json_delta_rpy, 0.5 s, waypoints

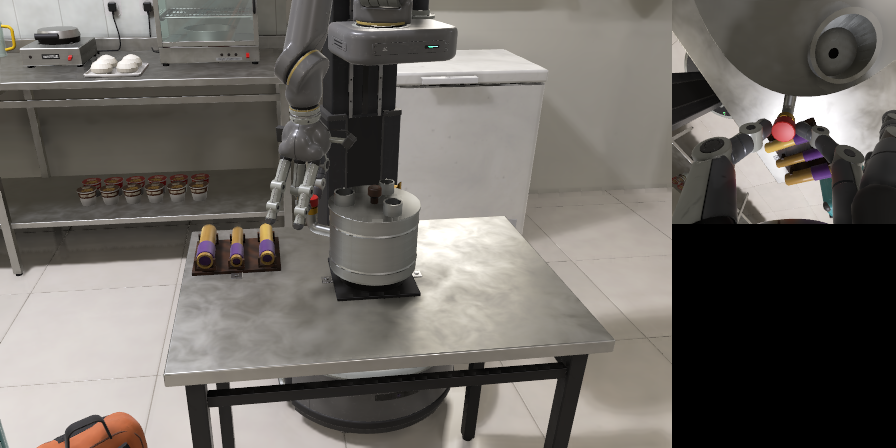R 402 -281 158, -9 8 -99, 76 -64 -12, 30, tips 0 -28 176, 30 124 158, 0 25 178, -30 124 158. Camera 1548 -587 663, -86 27 -43, 30 95 0

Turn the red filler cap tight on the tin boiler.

{"arm": {"position": {"x": -1.7, "y": -0.2, "z": 0.1}, "rotation": {"roll": 0.0, "pitch": -0.4, "yaw": -61.3}, "grip": 0.08, "thumb": {"thumb_x": 0.0, "thumb_y": 22.0, "thumb_z": -9.0}, "index": {"index_x": 0.0, "index_y": -14.9, "index_z": 11.8}, "middle": {"middle_x": 0.0, "middle_y": -34.4, "middle_z": -14.7}, "ring": {"ring_x": 0.0, "ring_y": -14.9, "ring_z": 11.8}}}
